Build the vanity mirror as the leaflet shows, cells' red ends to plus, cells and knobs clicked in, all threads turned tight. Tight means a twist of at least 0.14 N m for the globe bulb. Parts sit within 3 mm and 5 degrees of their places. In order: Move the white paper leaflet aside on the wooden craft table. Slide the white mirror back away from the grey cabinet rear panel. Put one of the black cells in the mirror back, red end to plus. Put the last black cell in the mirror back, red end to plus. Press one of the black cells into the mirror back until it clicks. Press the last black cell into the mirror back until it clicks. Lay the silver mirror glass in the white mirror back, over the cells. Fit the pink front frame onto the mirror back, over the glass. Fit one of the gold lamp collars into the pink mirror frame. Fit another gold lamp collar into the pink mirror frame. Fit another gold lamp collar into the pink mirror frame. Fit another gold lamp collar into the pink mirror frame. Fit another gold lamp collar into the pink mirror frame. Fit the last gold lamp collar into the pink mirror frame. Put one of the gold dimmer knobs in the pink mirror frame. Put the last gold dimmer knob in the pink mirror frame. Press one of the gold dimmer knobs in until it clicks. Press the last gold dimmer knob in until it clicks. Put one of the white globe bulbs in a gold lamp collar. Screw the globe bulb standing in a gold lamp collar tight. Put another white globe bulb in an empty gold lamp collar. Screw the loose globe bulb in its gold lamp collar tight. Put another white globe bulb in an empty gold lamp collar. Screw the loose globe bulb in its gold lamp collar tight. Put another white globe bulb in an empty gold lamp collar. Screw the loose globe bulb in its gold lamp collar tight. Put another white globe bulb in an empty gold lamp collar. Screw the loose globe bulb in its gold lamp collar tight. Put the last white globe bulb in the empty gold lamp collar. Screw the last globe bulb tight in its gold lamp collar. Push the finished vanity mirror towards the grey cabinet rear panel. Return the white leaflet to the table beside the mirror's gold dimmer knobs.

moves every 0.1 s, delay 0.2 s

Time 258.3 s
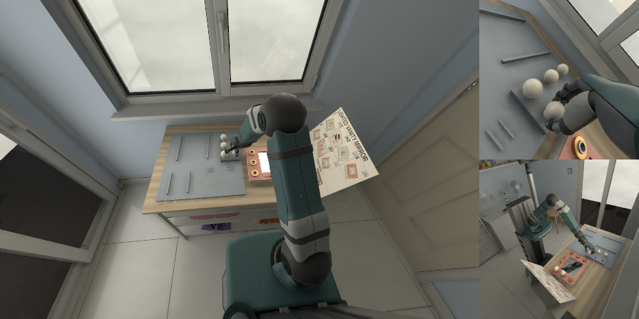C552 R493670404500600500470500595033t515522624i524569625m507570625e522550323 E495552

R505471500500501500500
R520469502500504500500
R537475504500508500500
R552487505500510500500
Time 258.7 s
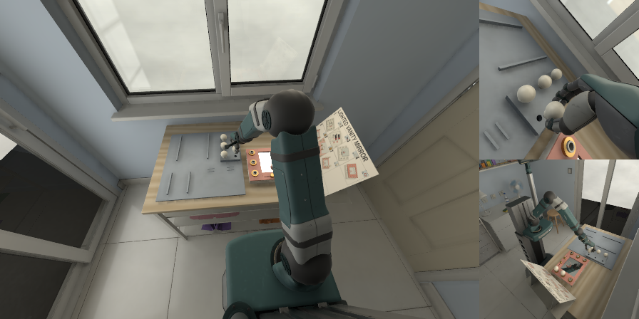C552 R495661404500600501471499596033t515522624i524569625m507570625e526544317 E495552

R561498505500512500500
R566504506500513500500
R567505506499513500500
R568504506499513499500
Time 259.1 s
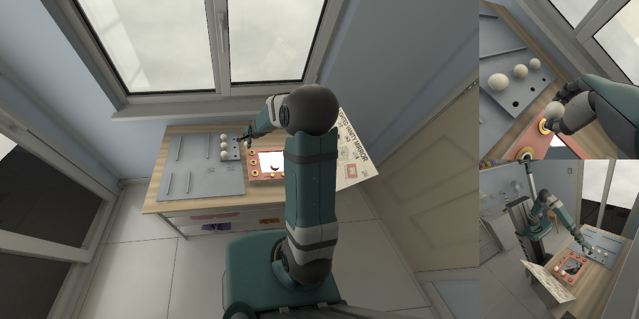C552 R517656406500600501486499599033t515522624i524569625m507570625e535542316 E495552

R568504506500513499500
R568505506500513500500
R567505506500513500500
R564504505500512499500
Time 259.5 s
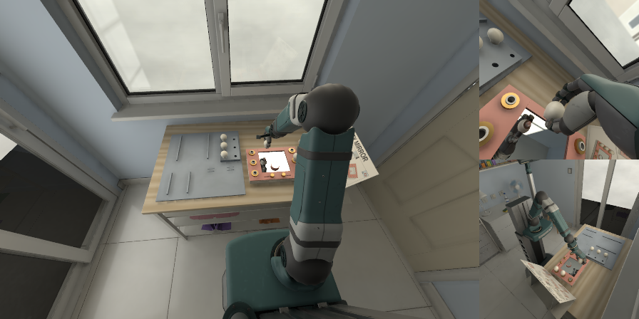C552 R544658409500600500506500600033t515522624i524569625m507570625e544543318 E495552

R558504504501510499500
R548504504501508499500
R536504503500506500500
R520503501500504500500
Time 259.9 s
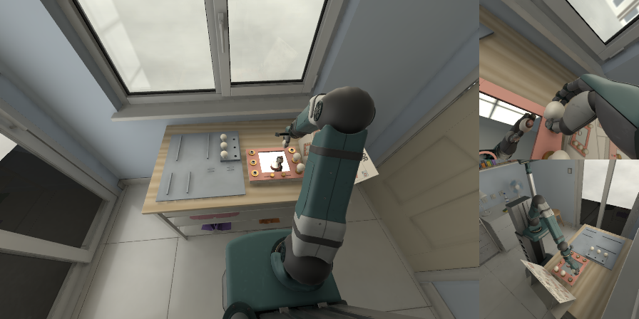C552 R569660411500600500522500598033t515522624i524569625m507570625e553546320 E495552

R508501500
hold
hold
hold
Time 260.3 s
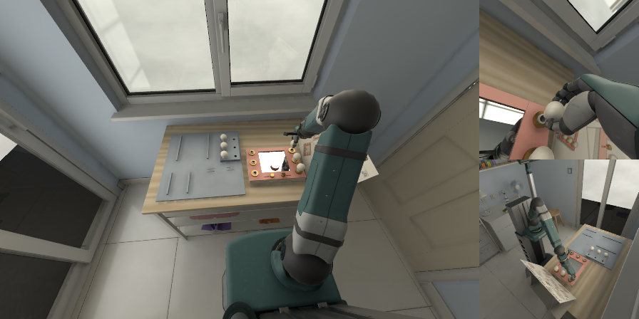C552 R576661412500600500527500596033t515522624i524569625m507570625e555548321 E495552

hold
R500504499
R500508498
R500508498
R500505499
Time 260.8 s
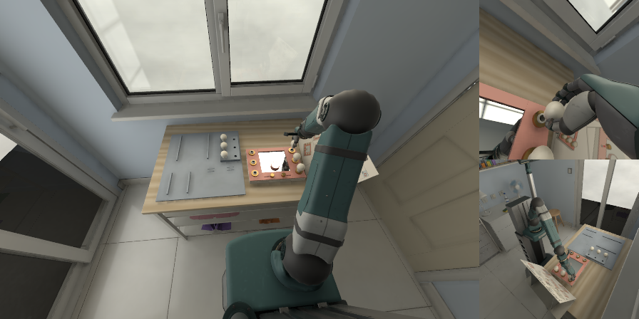C552 R576663411500600500527500596033t515522624i524569625m507570625e555548322 E495552

R500504500
R500504500
R500504501
R500504501
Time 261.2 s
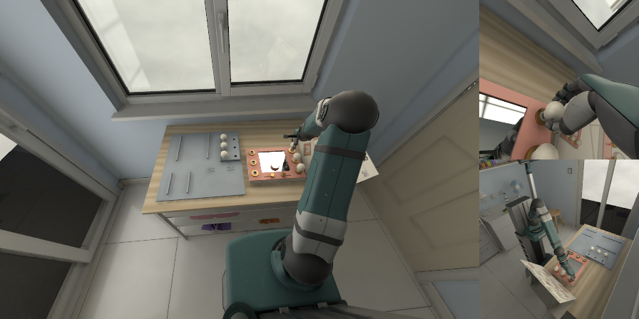C552 R576665411500600500527500596033t515522624i524569625m507570625e556549323 E495552

R500503500
hold
hold
Rt501511498i499493499m500495499
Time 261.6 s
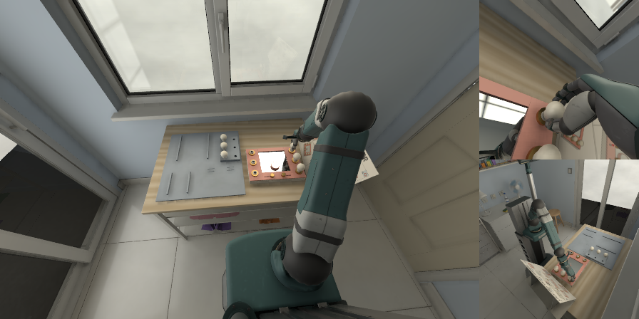C552 R576666411500600500527500596033t515522624i524570626m507571625e556550323 E495552

Rt500504500i500497500m500498500
Rt500499500i500501500m500501500
Rt500497500i500503500m500503500
Rt500495500i500505500m500505500
Rt500494500i499508499m500506500
Rt500497500i499505499m500504500
hold
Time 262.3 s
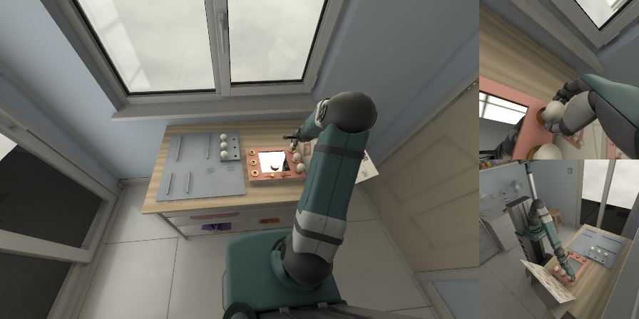C552 R576666411500600500527500596044t515517624i524575626m507576625e556550323 E495552

R500500501498498499500
R499500502490490496500i500499500
R498500504481481494500
R498500505475475493500
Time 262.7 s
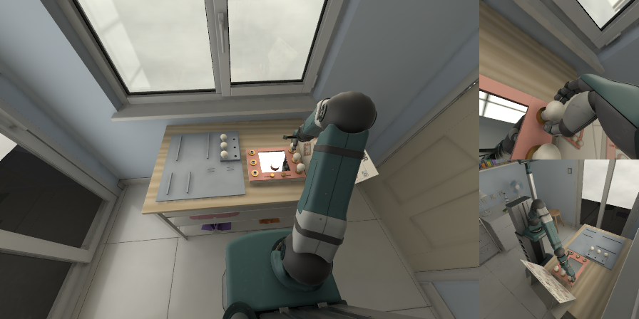C552 R576666411503600495521505598047t515516624i523578625m507578625e556551324 E495552

R498501505473471495500
R498501504473469497500
R498501503475469499500
R498501502478473501500
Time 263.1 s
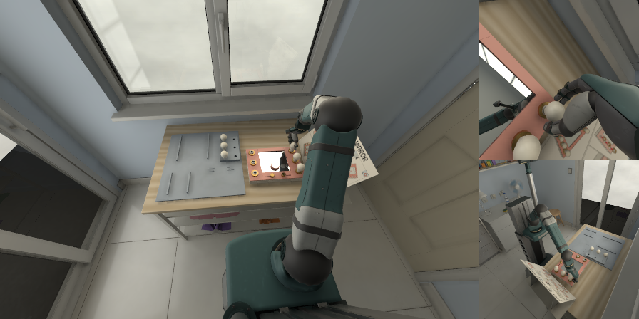C552 R576666412520591463483541590046t515516624i523577625m507578625e556560333 E495552

R498501501483476502500t501501500
R498500500490476501500t501506500i500498500m500497500
R498500498496473500500t500501500i500501500m500499500
R497499496499463500500t500507499i500497500m500496499
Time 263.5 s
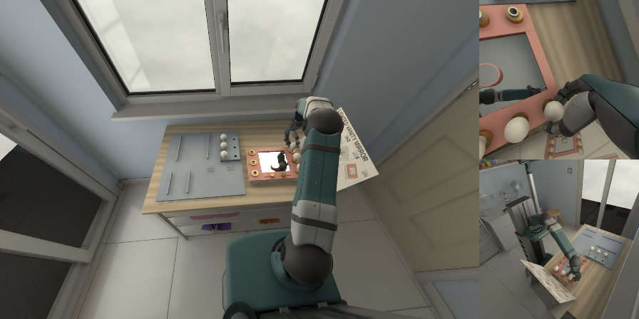C552 R576666412536580452452560564044t515517624i523577625m507577625e556572341 E495552

R497500495500453500500t500498500i501500500m500501500
R497500495500448500500m500501500
R498500494500447500500i500501500
R499500494500446500500
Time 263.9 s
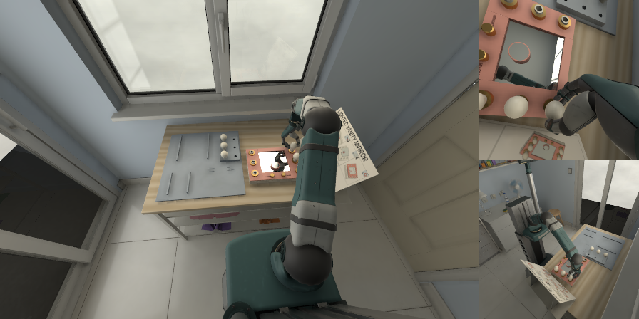C552 R576666411558580482424560523042t515519624i524576625m507576625e554568339 E495552

R501499494500446500500
R502500495500446500500
R503500495500448500500t500505500i500496500m500495500
R503500496500457500500
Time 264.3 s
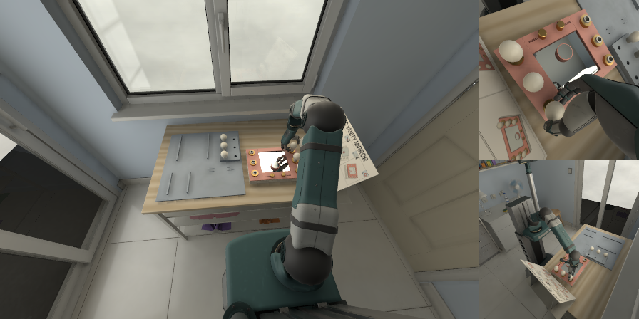C552 R575666411553580529430560462044t515517624i524576625m507576625e553562335 E495552

R503500498500469500500t500505500i500496500m500495500
R501500499500483500500t500504500i500496500m499500500
Rt500499500i500501500
Rt500506499i500498500m500497499
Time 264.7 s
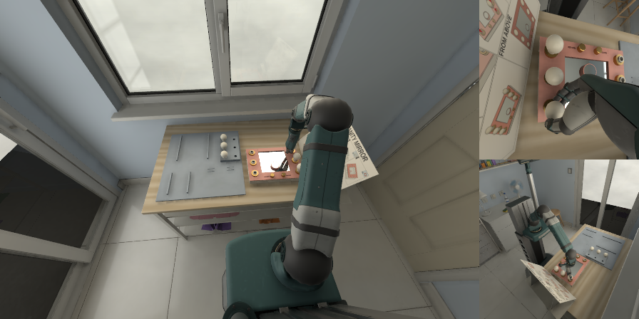C552 R576666410534580550455561434036t516522624i524572625m506572625e553559332 E495552

Rt500513497i499494499m500493498
R500500500499502500500t500508498i499496499m500496499
R499500501500512500500t500508498i499496499m500496499
R498500502500524500500t501510498i500495499m500495499
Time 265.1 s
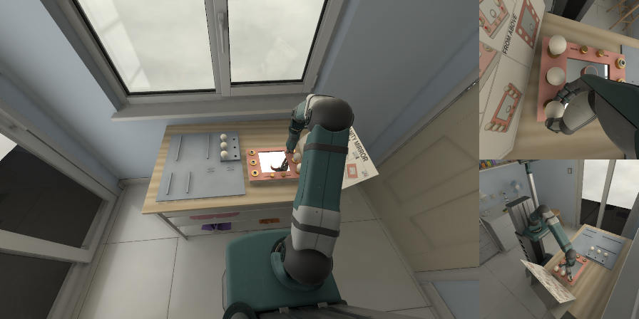C552 R576666410534580550455560434034t515523624i524572625m506572625e553559333 E495552

R497500504500539500500t501511498
R497500505500550500500t501512498i499494499m500494498
R498500506500556500500m500493498
R499500506501557500500t502514497i499493499m500492498
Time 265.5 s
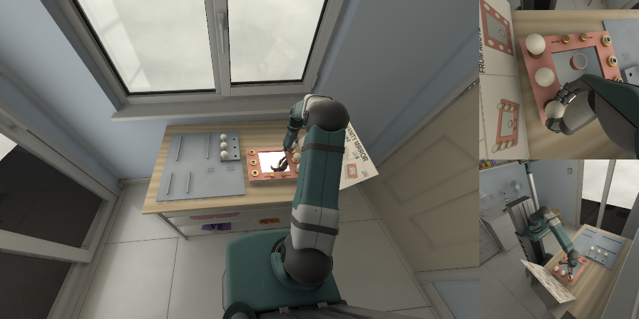C552 R575666411554580526428560465033t515523624i524572625m506572625e553562335 E495552

R501500507501557500500
R502500506500557500500t502515497i499493499
R503500506500557500500t502516496i499492498m500491497
R504500505501557500500t502517496i499491498m500490497
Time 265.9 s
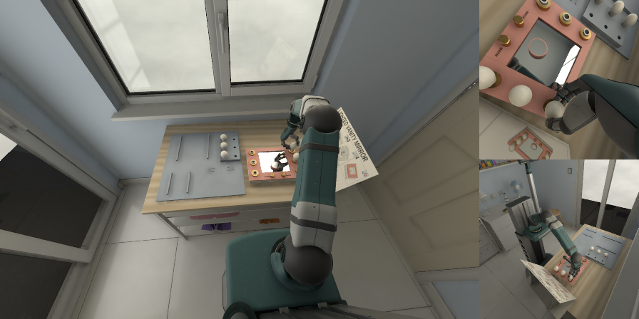C552 R576666412556580477426560530033t515523624i524571625m506572625e554569340 E495552

R505500504501556500500
R506500503500557500500
R506500502500557500500
R506500501500557500500
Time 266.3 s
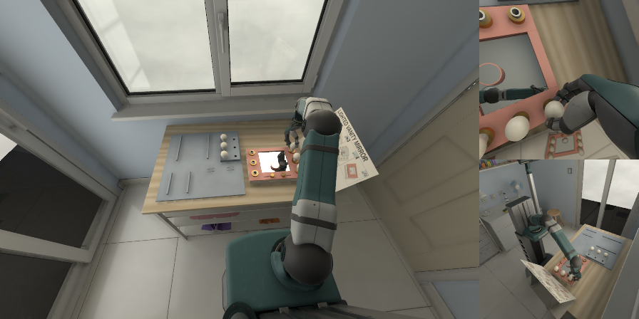C552 R576666412520580443473560575033t516523624i524571625m506571625e558574341 E495552

R506500499500557500500
R506500498500557500500
R505500497500557500500
R504500496500557500500
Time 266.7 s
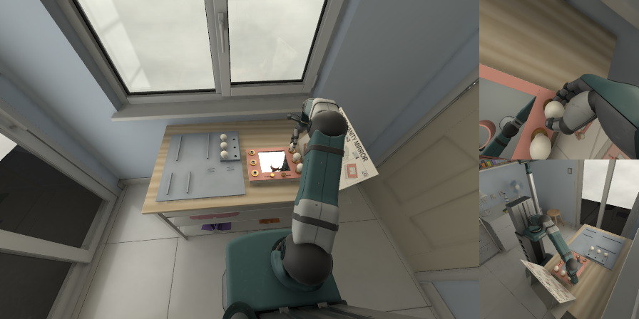C552 R577666412472580447537560571033t515523624i524571625m506571625e561572339 E495552

R504500495500556500500
R502500495500556500500
R501500494500557500500
R500500494500557500500
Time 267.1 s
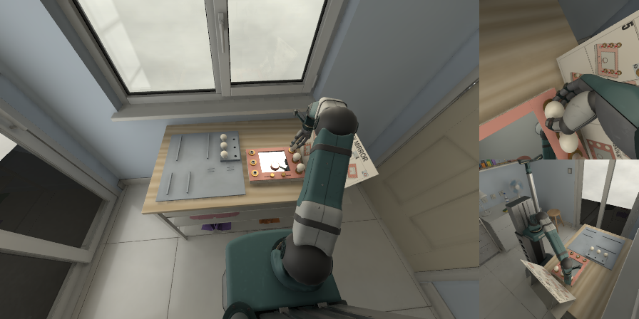C552 R577666411442580485577560520033t515523624i524570625m506571625e562565335 E495552

R498500495499557500500
R497500495499555500500
R498500496500545500500
R499500498500531500500t503514497i499494499m500493498
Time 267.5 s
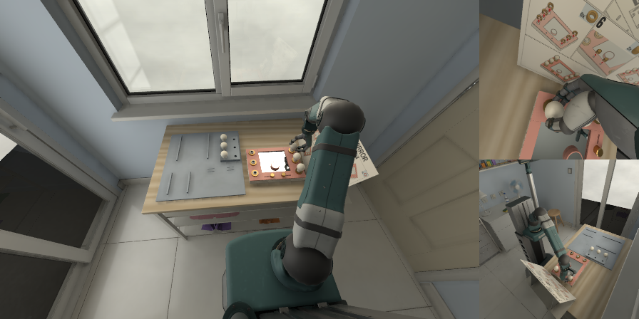C552 R577667411449580533567560457033t515523624i524570625m506571625e560559331 E495552

R500500500500506500500t501505499i500498499m500498499
R502500502500483500500t500499500i500501500m500501500
R504500504500462500500t500497500i500503500m500504500
R503500506500449500500t500496500i500504500m500505500
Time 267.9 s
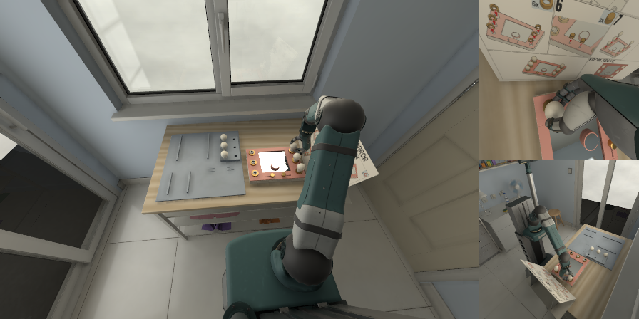C552 R577667411455580540560560448034t515522624i525571625m506571625e560559331 E495552

R502500506500444500500
R500500506500443500500m500501500
R498500506500443500500
R497500506500443500500i499501500
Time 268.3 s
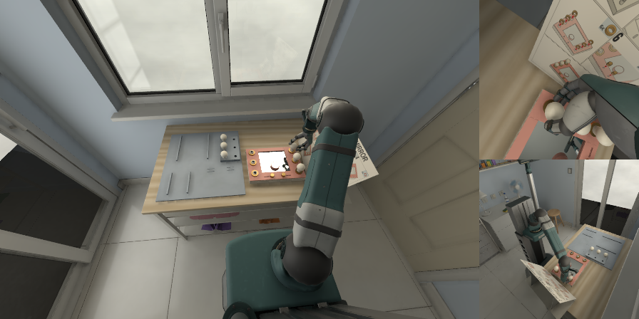C552 R577667411441580490579560514042t515518624i525575625m506576625e562564334 E495552

R497500505500443500500
R496500505500443500500
R495500504500443500500
R494500502500443500500
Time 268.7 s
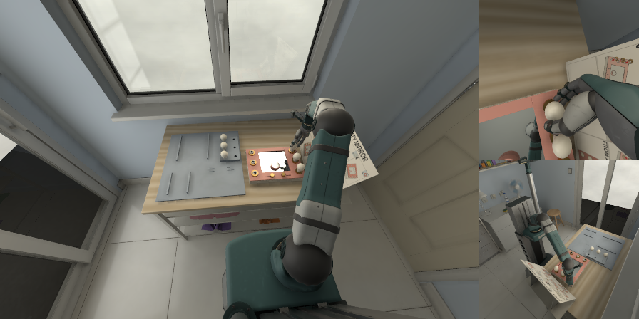C552 R577667412468580449543560567043t515518624i524576625m506576625e562571339 E495552

R494500501500443500500
R494500500500444500500
R494500499500444500500
R494500497500443500500
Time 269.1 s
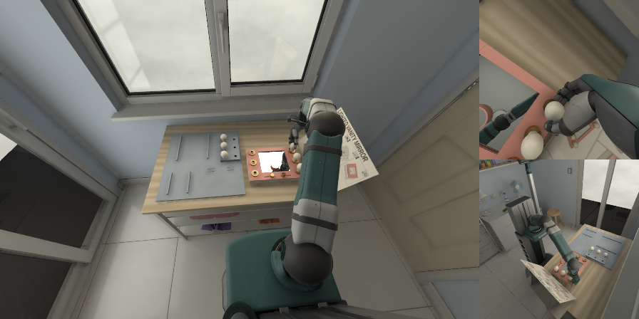C552 R576667412510580441487560579043t515518624i524576625m506576625e559574341 E495552

R495500496500443500500
R496500495500443500500
R497499495500443500500
R498499494500443500500
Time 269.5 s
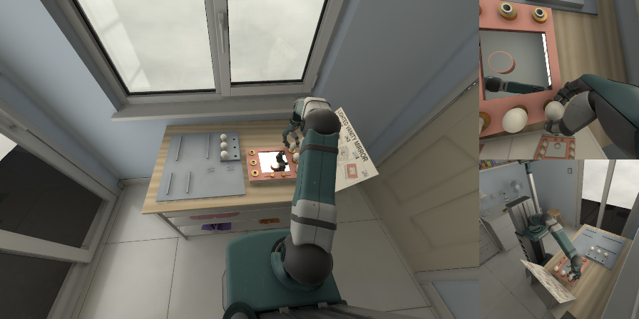C552 R576667412551580468433560544043t515518624i524576625m506576625e555570340 E495552

R499500494500444500500
R501500494500444500500
R502500494499443500500
R503500494499445500500t500505500i500496500m500496500
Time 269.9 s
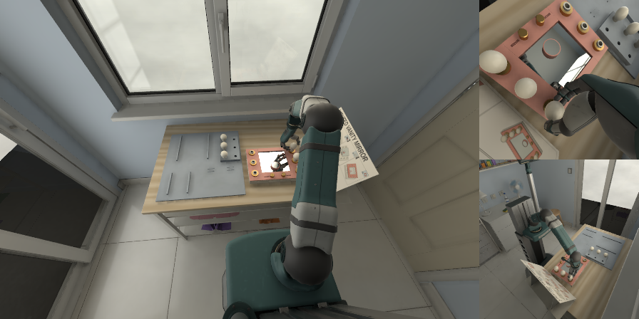C552 R575667411558580516423560480043t515518624i524576625m506576625e553564336 E495552

R503500496500455500500
R503500497500467500500t500505500i500496500m500496500
R501499499500482500500t500499500i500496500m500499500
Rt500503499i500499500m500499500
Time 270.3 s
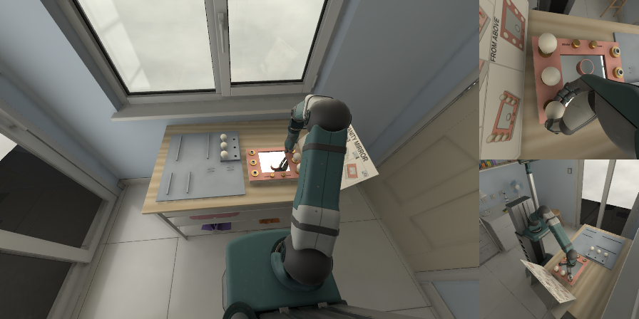C552 R576667410535580549454560435036t515522625i524572625m506572625e553559333 E495552

R500500501500499500500t500511498i500497500m500496499
Rt501517496i499494499m500493498
R500500500t500512498i499495499m500495499
R500500500500502500500t500512498i499493499m500493498
R499500501500512500500t500513497m500492498
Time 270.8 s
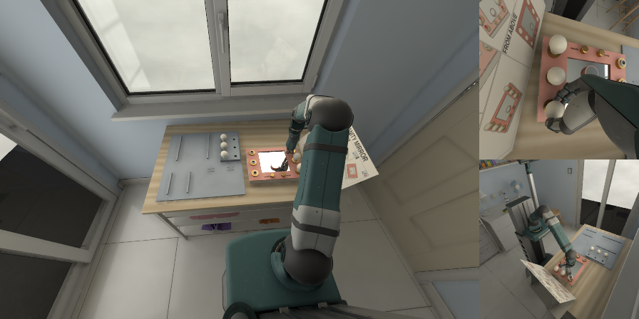C552 R576667411533580550456560434033t516524624i524572625m506572625e553559333 E495552

R498500502500524500500
R497500504500539500500t502515497
R497500505500551500500t502516496i499492498m500491497
R498501506501555500500t502518496m500490497
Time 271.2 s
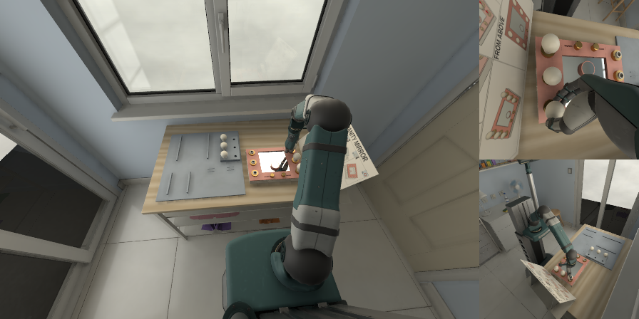C552 R576667411545580540441560446033t514523624i524571625m506572625e553561335 E495552

R499501507501557500500
R500500507501557500500
R502500507500557500500
R503500506500557500500
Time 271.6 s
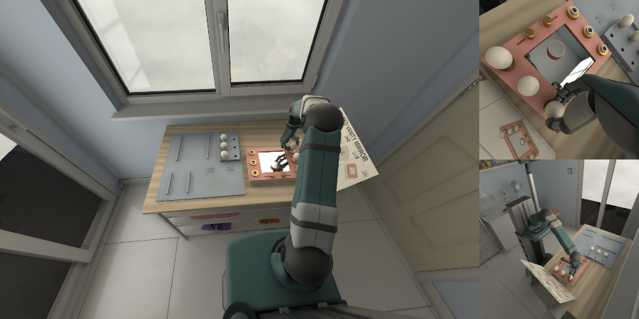C552 R575667411560580495420560506033t515523624i524571625m506572625e553568339 E495552

R504500505501556500500
R505500504501557500500
R506500503500557500500
R506501502500557500500
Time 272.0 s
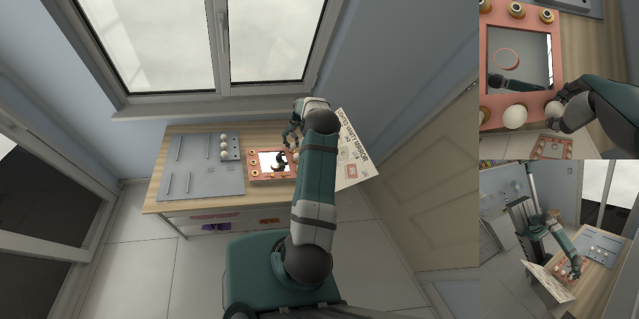C552 R576667412537580453451560563033t515524624i524571625m506572625e557573341 E495552

R507500501500557500500
R507500499500557500500
R507500498500557500500
R506500497500557500500
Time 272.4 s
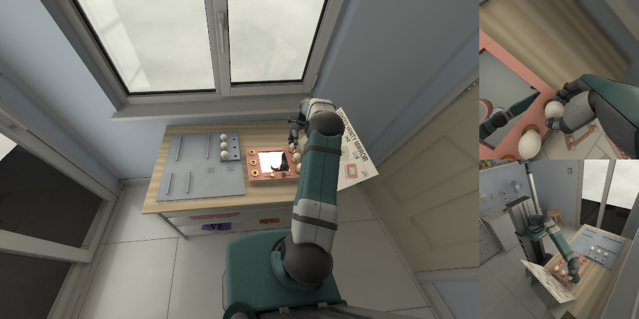C552 R577667412490580441514560579033t515523625i524571625m506571625e561573340 E495552

R505500496500557500500
R504500495500557500500
R503500494500556500500
R502500494500557500500
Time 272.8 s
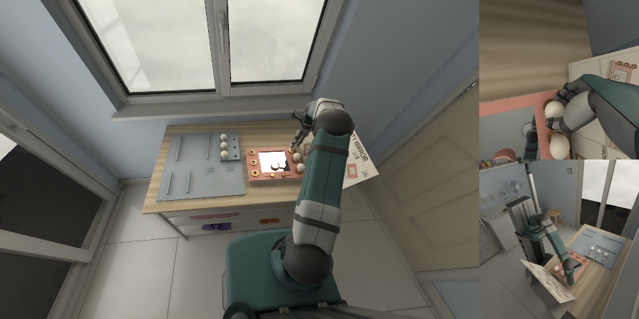C552 R577667412449580468568560543033t515523625i524571625m506571625e562567336 E495552

R501500494500557500500
R499500494500557500500
R498500495499555500500
R498500496499545500500t504518495
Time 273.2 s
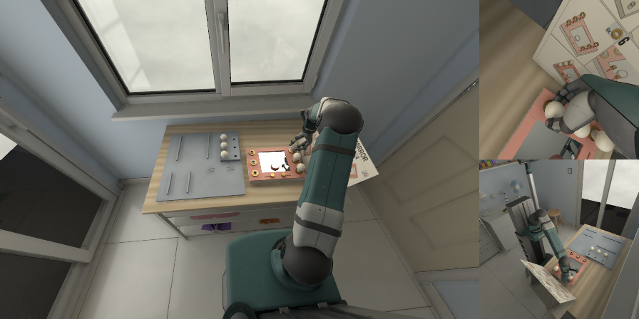C552 R577667411442580517577560479033t514523625i524570625m506571625e561561332 E495552

R498500497500531500500t503514497i499495499m500493498
R500500500500506500500t501505499i500498499m500498499
R502500502500482500500t500499500i500501500m500501500
R503500504500462500500t499497500i500503500m500504500
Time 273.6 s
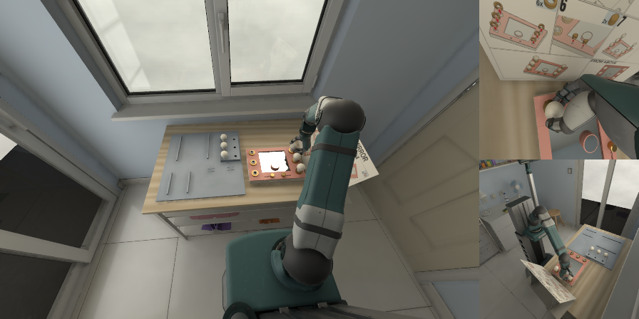C552 R577667410460580545554560441033t515523625i524570625m506571625e559559331 E495552

R502500505500449500500t499496500i500505500m500505500
R502500506500444500500
R501500507500443500500t500497500i500501500m500501500
R499500506500443500500i500500501
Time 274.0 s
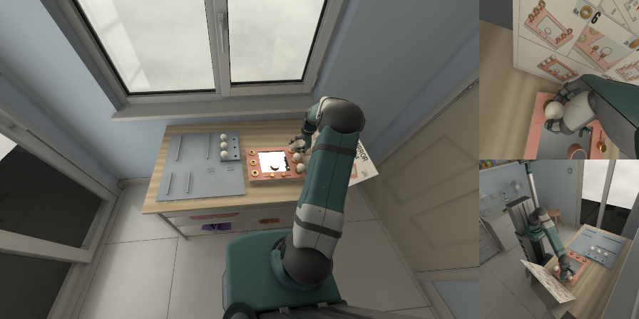C552 R577667411442580515578560481041t514519625i524574625m506576625e562563333 E495552

R497500506500443500500
R496500505500443500500t501500500
R496500505500443500500
R496500503500443500500
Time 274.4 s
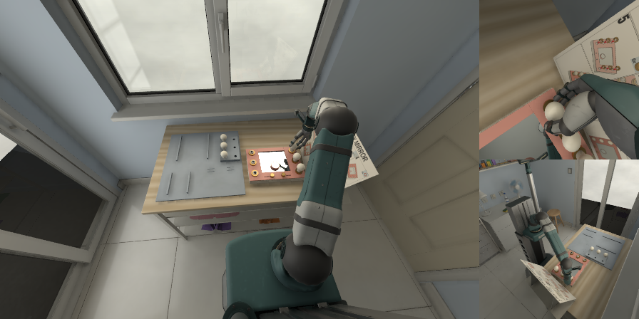C552 R577667412450580467566560544043t514517625i524575626m506576625e562570338 E495552

R494500502500443500500
R494500501501444500500
R494501500500444500500
R494500499500443500500
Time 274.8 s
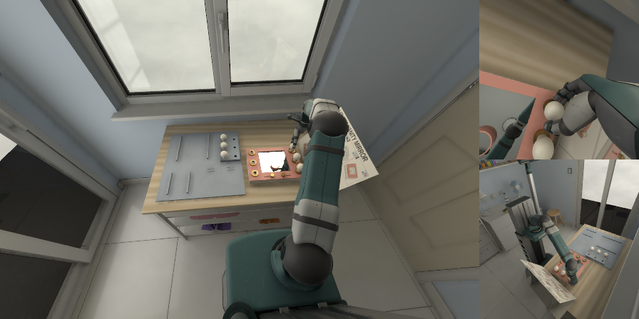C552 R576667412491580440512560579043t515517625i524575626m506576625e560574341 E495552

R494500497500443500500
R495499496500443500500
R496499495500443500500
R497500495500443500500
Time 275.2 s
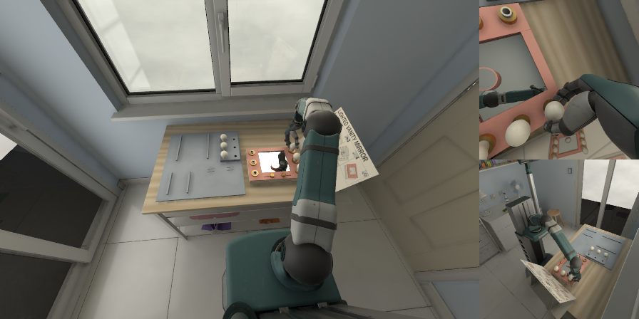C552 R576667412538580454450560562043t515517625i524575626m506576625e556572341 E495552

R498500494500444500500
R499500494499443500500
R501500494499443500500
R502500494500443500500
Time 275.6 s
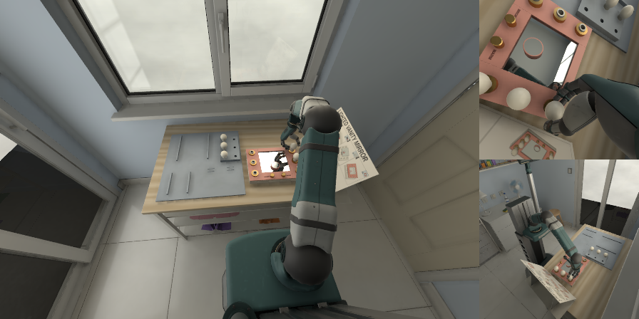C552 R575667411560580497420560504043t515517625i524575626m506576625e553566338 E495552

R503499494500445500500t500506499i499493499m500495500
R503499496500455500500
R502500498500468500500t500505500i500494500m500495500
R501500500500482500500t500499500i500499500m501500500
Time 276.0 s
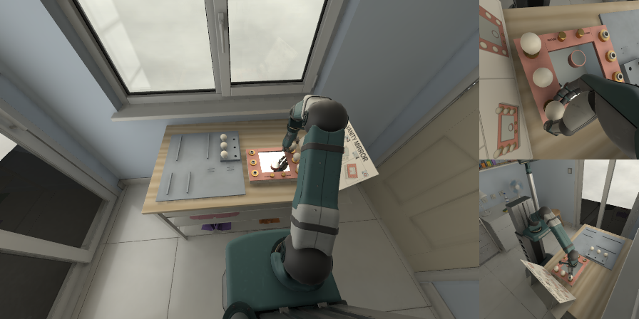C552 R576667410544580542442560445037t515520624i524572625m506573625e553560334 E495552

R501500500t500506499i499496499m500498499
Rt501513497i499493498m500495498
Rt501517496i499490498m500492498
R501500500500502500500t501512498i499492499m500494499
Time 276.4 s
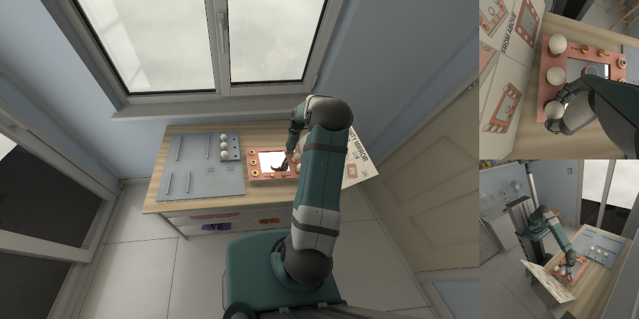C552 R576667410533580550456560434034t515522624i524571625m506572625e553559333 E495552

R500500501500512500500t501510499i499493499m500495499
R499500502500524500500t501512498m500494498
R498500504500539500500t502514497i499492498m500493498
R498501506500551500500t503516496i499491497m500492497
